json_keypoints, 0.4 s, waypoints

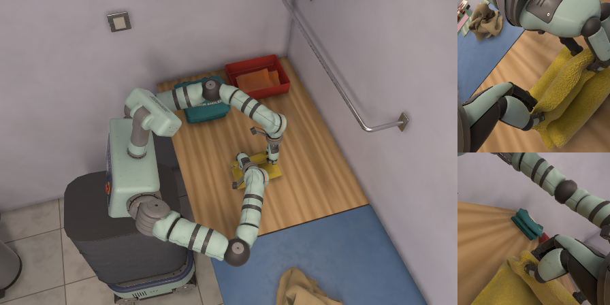R 490 6 872, -2 39 -92, -5 92 39, 4, tips 14 35 102, 18 51 105, 4 52 105. L 615 17 870, -2 43 -90, -5 90 43, 5, tips 14 -32 104, 18 -48 104, 4 -49 104. Base. Camera 249 -884 2265, 12 56 -82, 98 -22 0
{"right": {"points": [492.9, -40.0, 982.2, 490.8, -4.7, 866.9, 489.6, 17.7, 876.3], "thumb": [13.6, 34.8, 102.1], "index": [18.2, 51.4, 105.2], "middle": [3.9, 52.1, 105.1]}, "left": {"points": [618.2, -34.5, 978.5, 614.9, 28.1, 875.4, 616.1, 5.9, 864.8], "thumb": [14.3, -31.6, 103.5], "index": [18.2, -48.4, 104.0], "middle": [3.9, -49.4, 103.9]}, "base": [0.0, 0.0, 0.000]}

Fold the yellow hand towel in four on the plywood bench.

{"right": {"points": [492.8, -59.1, 962.4, 490.9, -16.2, 849.9, 490.0, 1.8, 858.5], "thumb": [14.8, 45.6, 98.2], "index": [17.2, 39.2, 100.6], "middle": [4.1, 45.7, 102.1]}, "left": {"points": [618.4, -55.5, 957.9, 615.8, 11.0, 857.6, 616.7, -6.5, 847.9], "thumb": [14.6, -46.6, 97.8], "index": [17.3, -38.8, 100.4], "middle": [3.5, -46.3, 102.6]}, "base": [-0.1, 0.1, 0.000]}
